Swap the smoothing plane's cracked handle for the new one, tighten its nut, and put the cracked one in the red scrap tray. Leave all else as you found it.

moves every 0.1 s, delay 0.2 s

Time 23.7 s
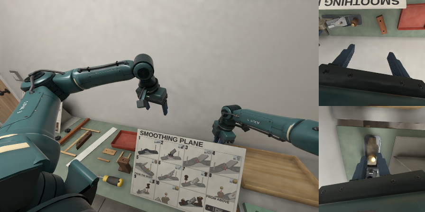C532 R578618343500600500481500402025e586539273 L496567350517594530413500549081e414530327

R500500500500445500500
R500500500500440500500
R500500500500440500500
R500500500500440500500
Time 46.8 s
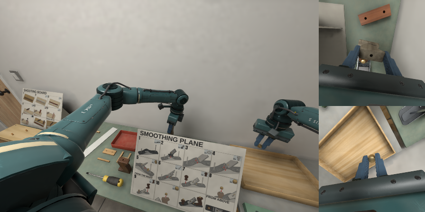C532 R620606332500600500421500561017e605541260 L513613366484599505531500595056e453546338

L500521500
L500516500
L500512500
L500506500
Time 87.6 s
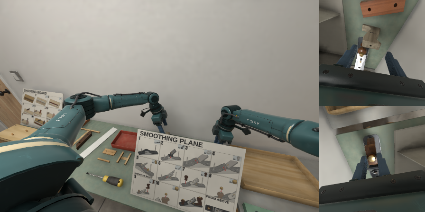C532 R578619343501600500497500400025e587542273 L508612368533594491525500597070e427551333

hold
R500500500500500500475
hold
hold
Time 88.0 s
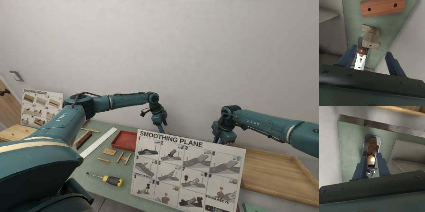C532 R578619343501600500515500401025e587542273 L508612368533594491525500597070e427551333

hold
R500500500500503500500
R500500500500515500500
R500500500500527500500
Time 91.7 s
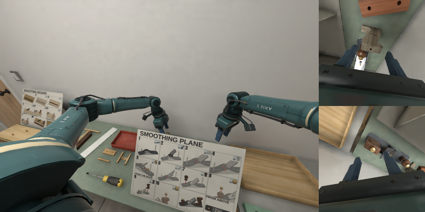C532 R579597342501600500410500456055e588525269 L511621367533594491526500596070e430555334

R508450476499515500505e488438478 L504513498500500500460
R509457475499514500500e480441477 L502506499500500500460
R507467478500511500500e482456480 L500501500500500500460
R506477484500507500500e489472484 L500500500500500500460
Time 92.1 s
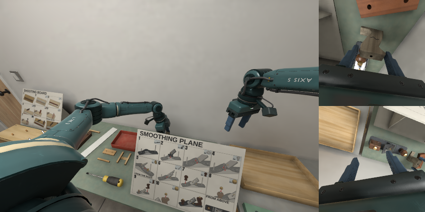C532 R582575332501600500403500478068e586502260 L513627366533594491526500596057e432558334

R504486491499504500500e495487491 L500500501500500500490
R503494496e499496497 L500500501500500500490
R501499499499500500503e500499499 L500500500500500500490
hold
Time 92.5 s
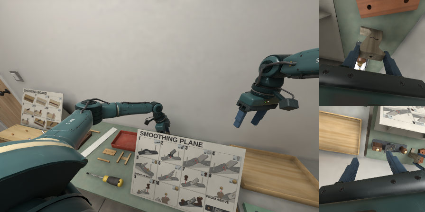C532 R584568327500600499401500485068e583494256 L513626366533594491526500596056e432558334

hold
hold
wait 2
L500487500
L500475501500499500500
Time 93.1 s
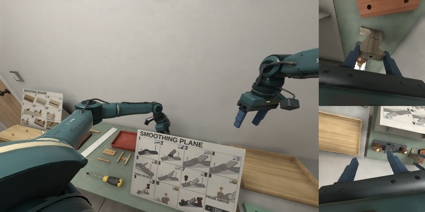C532 R584568327500600499401500485071e583494256 L513627366533594491526500596056e432558334

L495469502500497500500
L485470502500494500500
L467479505500485500500
L451490507500476500500e456489483
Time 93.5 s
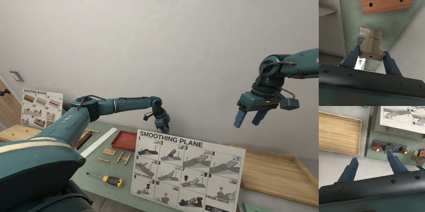C532 R584568327500600499401500485071e582494256 L510615367533594493521500598056e427553333

L441496508500471500500e450489476
L438498509500470500500e452490472
L438499509500470500500
L438498509500471500500
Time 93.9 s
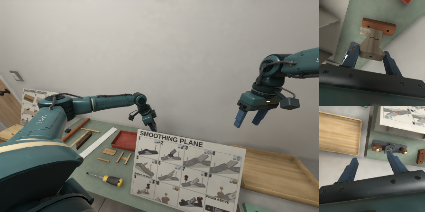C532 R584568327500600499401500485071e583494256 L486612370534594507481500598056e407548324

L438498508500471500500
L439498508500472501500
L448498506500476501500
L457499505500480500500
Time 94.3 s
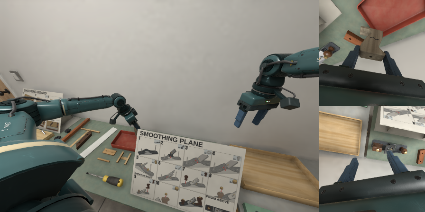C532 R584568327500600499401500485071e583494256 L460611374528594521441500581056e392545311

L470500504500486500500
L481500503500491500500
L491499501500495501500
L497499500
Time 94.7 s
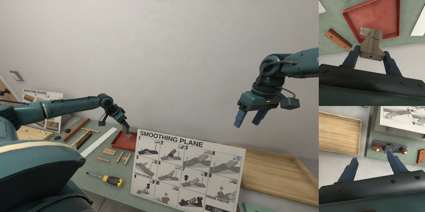C532 R584568327500600499401500485071e583494256 L446611376523594526424500565056e387544304

hold
hold
L504509497500501499500
L507519494
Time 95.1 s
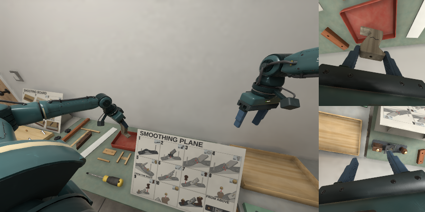C532 R584568327500600499401500485071e583494256 L445611376521594526423500563056e387544304

L505525494
L503525497
L501520499
L500514499
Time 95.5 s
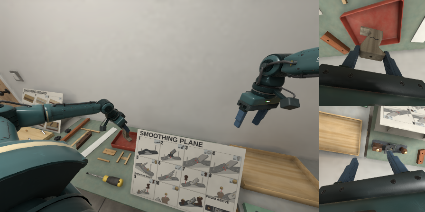C532 R584568327500600499401500485071e583494256 L447621374522594526423500564056e388545306

L500511499
L500509500
L500505500
hold
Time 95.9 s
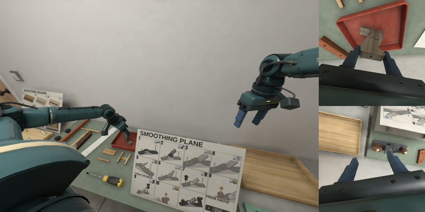C532 R584568327500600499401500485071e583494256 L447626374523594526423501564056e389546307

L500502500500500500500
hold
L500500500
hold
hold
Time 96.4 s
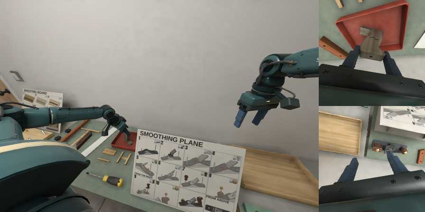C532 R584568327500600499401500485071e583494256 L447626374523594526423501564056e389546307

hold
L500500500500500500514
hold
hold
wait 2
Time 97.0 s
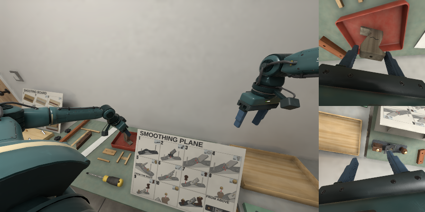C532 R584568327500600499401500485071e583494256 L447626374523594526423501564070e389546307

L498492498
L495482495
L494474491
L493471488500500500505
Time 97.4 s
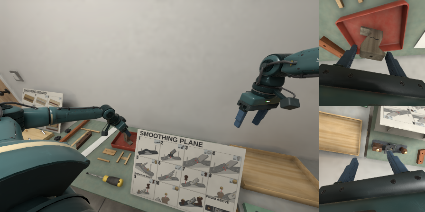C532 R584568327500600499401500485071e583494256 L446623373523594526423501564070e388545305

L492464483
L492460477499500500505
L493462476
L494468479
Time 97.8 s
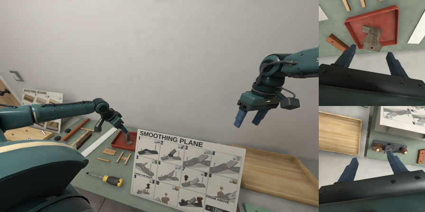C532 R584568327500600499401500485071e583494256 L443609367523594527423500564078e382541295

L495476484
L496483490
L498491495
hold
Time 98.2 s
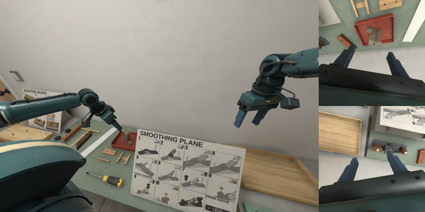C532 R584568327500600499401500485071e583494256 L440597359523594526423501564078e379538287

L500500500
hold
hold
hold
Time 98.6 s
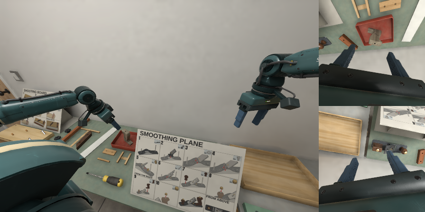C532 R584568327500600499401500485071e583494256 L440595358523594526423501564078e379538287

hold
hold
hold
hold
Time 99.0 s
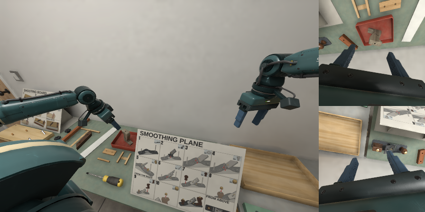C532 R584568327500600499401500485071e583494256 L440595358523594526423501564078e379538287

hold
hold
hold
hold
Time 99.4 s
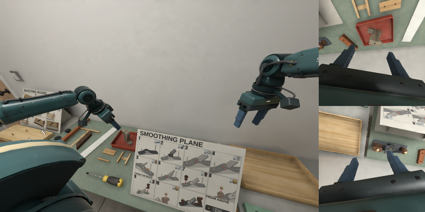C532 R584568327500600499401500485071e583494256 L440595358523594526423501564078e379538287

done
